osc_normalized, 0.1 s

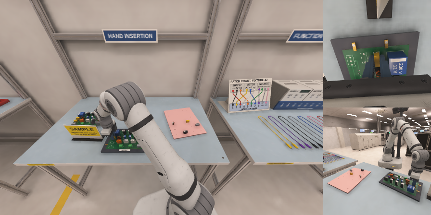R 552 308 34, 0 0 -100, 96 -29 0, 11. Base. Head -17 38. Camera 6 124 658, 75 -24 -61, -30 -95 0

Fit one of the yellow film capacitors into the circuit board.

[0.000, 0.000, 0.000, 0.000, 0.000, 0.000, 1.00, 0.000, 0.000, 0.000, 0.000, 0.000]
